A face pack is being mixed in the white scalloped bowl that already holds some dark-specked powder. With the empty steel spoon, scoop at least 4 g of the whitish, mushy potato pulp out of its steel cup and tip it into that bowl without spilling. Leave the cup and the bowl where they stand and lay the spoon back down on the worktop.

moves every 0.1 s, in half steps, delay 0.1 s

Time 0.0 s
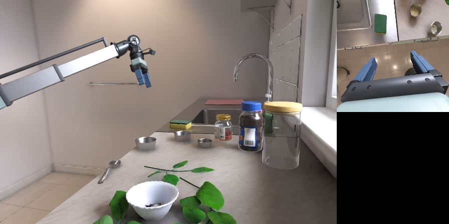C510 R471517549526593474477480405094e435472552

hold
R499500494502504497500
R500502487508510493500
R500504470518522486500
R498508452529536477495
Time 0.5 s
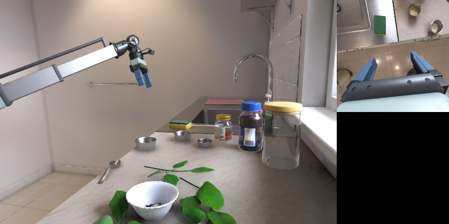C510 R471517547528593476472484405094e434472550

R497510430541552471500
R496512418550562470500
R494514406557572470500
R494516401562578474496
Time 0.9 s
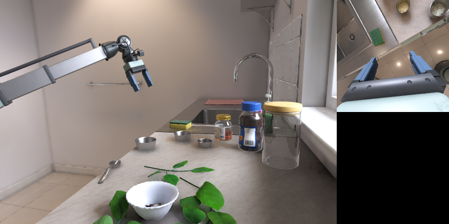C510 R470519532541591491438521424089e427475531

R494516401563580482500
R494516401564580488497
R492518397566580491500
R491518401565578496500
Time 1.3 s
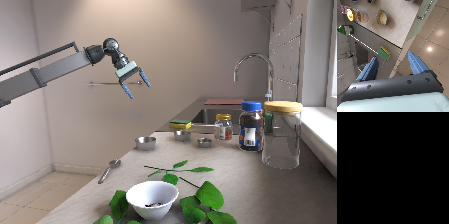C510 R469523511552585505416552486082e417482505

R491518401566580501500
R491518401565580506495
R490520396564580510500
R489520400564578515500
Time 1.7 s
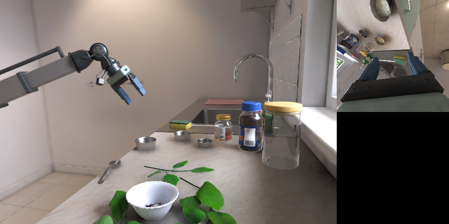C510 R467526492556582513425544549077e411488481

R489522400564578518500
R489522400563578522495
R488522399563578526500
R488524399562578531500
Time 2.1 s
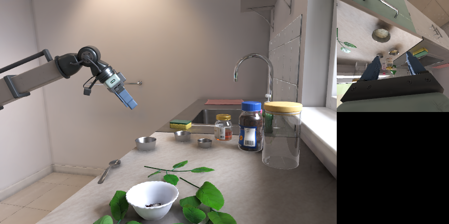C510 R464530472556581519463503593072e409492460

R486526401559578534500
R486526401559578538496
R485524402557574544500
R486526401556574549497
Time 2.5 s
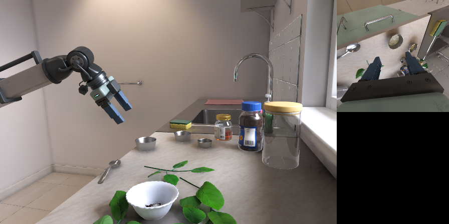C510 R461536448547584527528456585068e410496439

R485528402554572555500
R484528407549570558500
R483526408545566563500
R481524411541560565497
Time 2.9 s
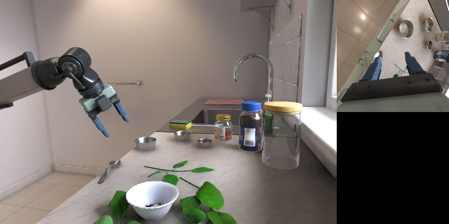C510 R458542428530586540580454538065e416499415

R484522421536552562500
R487516433527542555500
R490512453519530541500
R494510468511518528500
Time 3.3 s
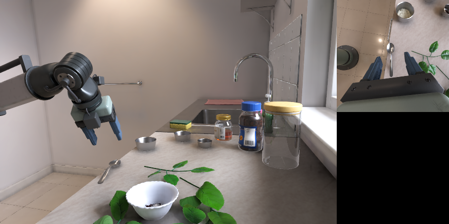C510 R455545414513584552599484502062e425503393

R496506482507510518500
R497502490503506510500
R498500496502502504500
hold
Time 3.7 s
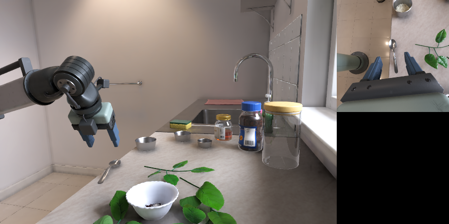C510 R453547409506582557600500491062e428505386

hold
hold
hold
R501512506500500500493
R500526510500502500479
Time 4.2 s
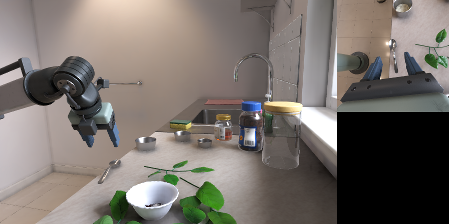C510 R454547409505582557600500491062e428505386

R501550516
R502568521499504502472
R503574520
R500566513500502500483
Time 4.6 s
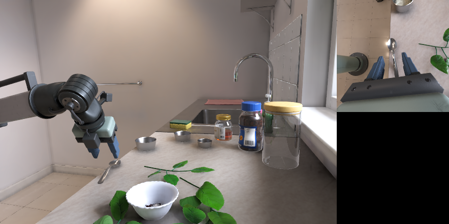C510 R454558413506582557599500489044e428513389

R501548506
R499532504
R499516502
R500504500
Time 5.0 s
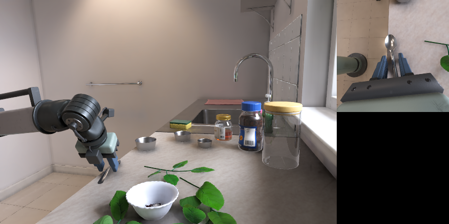C510 R454567414506582557599500489032e427523390

hold
hold
hold
R500500500500500500468
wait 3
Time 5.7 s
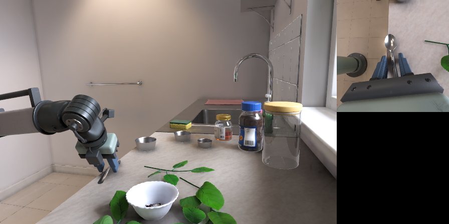C510 R454567414506582557599500489031e427523391

hold
hold
hold
hold
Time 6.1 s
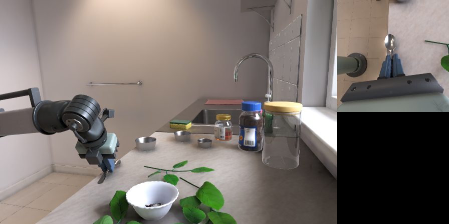C510 R454567414506582557599500489008e427523390

R500494500
R500484500497500500500
R500466500494500501500
R500444500492500501500
R507430515487500500500
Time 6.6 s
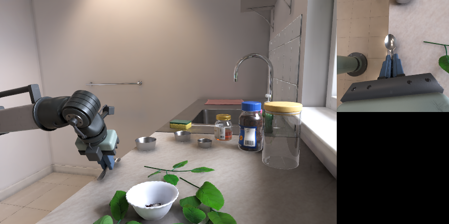C510 R454564414506583556599500489008e427520391

R519432539479502502500
R531440563473502503500
R539452576473504503500
R542464581475504504500
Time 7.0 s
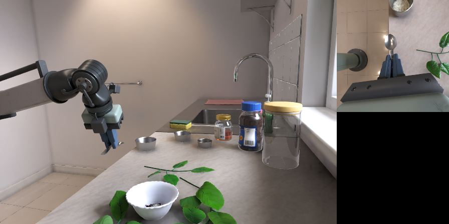C510 R457550421505590543599500488008e431504403

R543472584475502504500
R543482584473502503500
R542486588470504503500
R539492581473504503500
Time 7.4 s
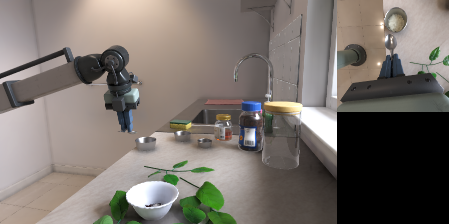C510 R466544438504597525599500486008e440495427

R535498571478502503500
R525504551483502503500
R517504535489500502500
R511502523494500501500
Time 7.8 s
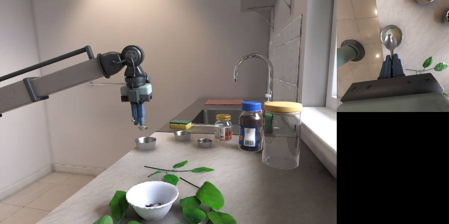C510 R474543453502600509599500484008e448493449

R507502510497500500500
R502502507497500500500
hold
hold
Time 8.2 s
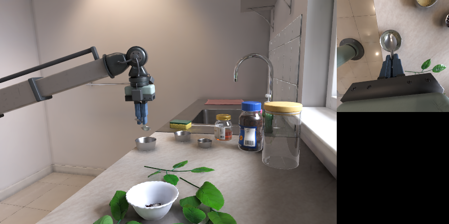C510 R475544456501600505599500484008e450493453

hold
hold
hold
R501496498492500501500
R499492494481500506500
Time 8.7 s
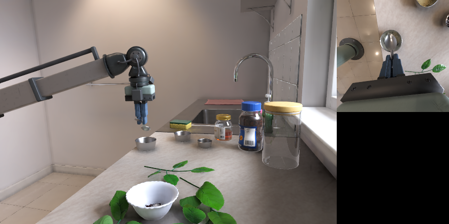C510 R475544456501600504599500484008e450493454

R498490493467500508500
R497488490457500508500
R495492494450500508500
R495498496450500508500
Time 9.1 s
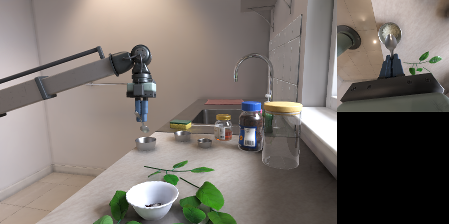C510 R475542454496598480599501484008e453492463

R496512502450500508500
R498522503451500509500
R498534506464500505500
R498538503480500503500
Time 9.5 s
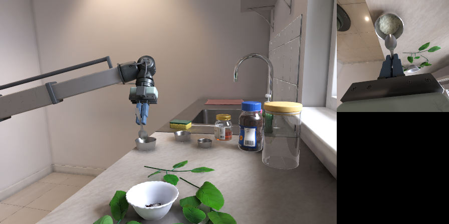C510 R474545455490584447599501483008e455500480

R496536499496500499500
R497524498508500499500
R495516496520500497500
R496510495528500496500
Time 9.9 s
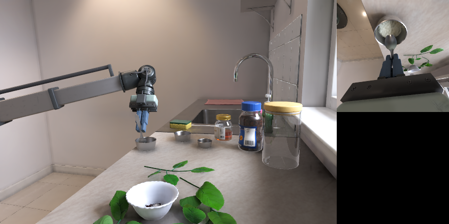C510 R473551455490584446599501483008e454508483

R495510494534500495500
R495512494536498495500
R498514493539496494500
R499514494539494494500
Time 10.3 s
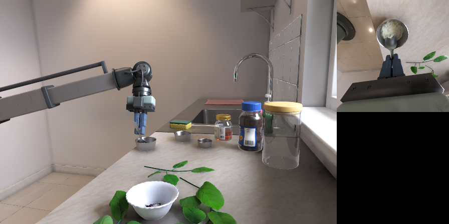C510 R472554454494594468599501484008e452505472

R501518496539492494500
R501520496541492495500
R504518498538494496500
R505516504532494497500
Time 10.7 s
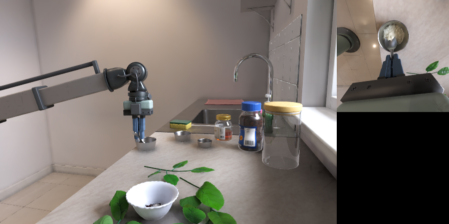C510 R472557453499600495599501490008e449505457

R506514509524492498500
R508510513518492499500
R510506513513492500500
R509502512510494500500
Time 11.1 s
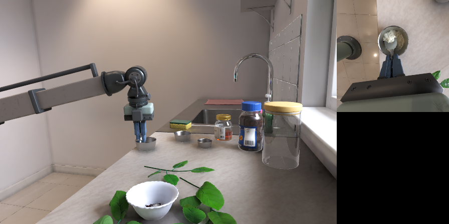C510 R474560454500599512600500495008e449508449

R505498506513496500500
R501494498520498500500
R500492493530500500500
R499492492537502500500
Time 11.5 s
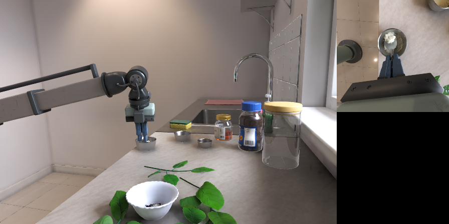C510 R475559455500597524600500498008e450508445

R499492492544506498500
R499490492547508497500
R499482492547512497500
R501474488540516497500
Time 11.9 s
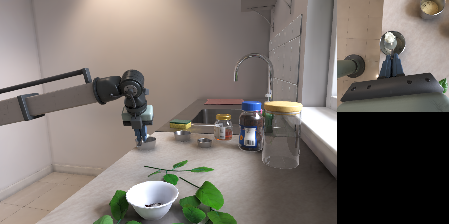C510 R475557454503585552600500493008e449512429

R504474461524518498500
R507480433508516499500
R508484409501514498500
R505488402500512500500
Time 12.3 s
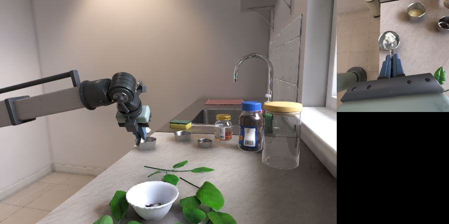C510 R475552444512576564598500482008e445513415

R505492392499512502500
R504494386499510502500
R506496385500510500500
R505496382500510500500
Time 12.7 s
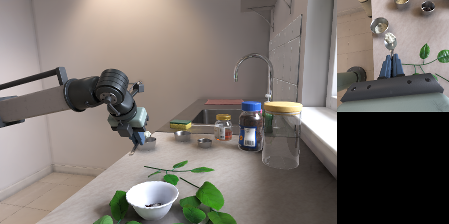C510 R476551421516576563597501474008e444511396

R506498378500512500500
R506498378498512499500
R507500379497514500500
R506500378496516502500
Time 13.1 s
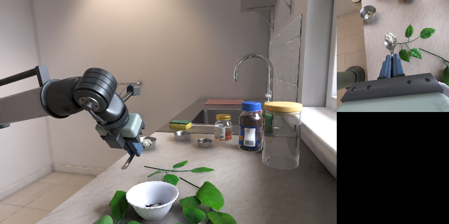C510 R477550396522576561594500466008e442511374

R508500382493514502500
R507500383490514503500
R508500389489514504500
R505500389488514506500
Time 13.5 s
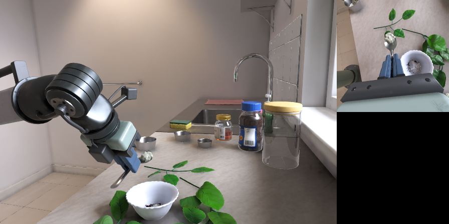C510 R479550371526580554590500456008e442509354

R508502399488512506500
R506504408491512506500
R506504435492508504500
R502502454495506504500
